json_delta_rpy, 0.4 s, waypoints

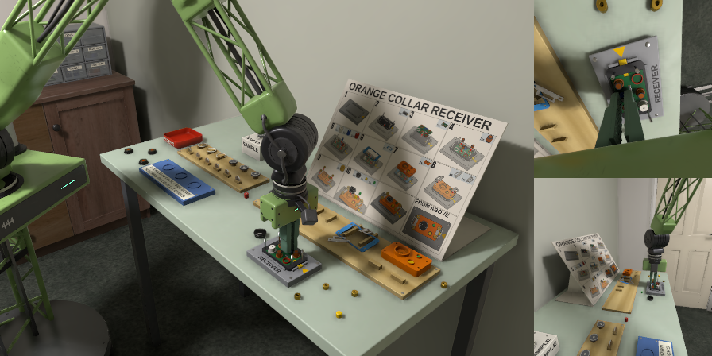R 848 15 841, 0 0 -100, -53 -85 0, 7. Camera 1069 -729 1410, -30 84 -46, 94 33 -1

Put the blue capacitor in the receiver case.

{"arm": {"position": {"x": -0.1, "y": 0.5, "z": 2.0}, "grip": 0.00}}
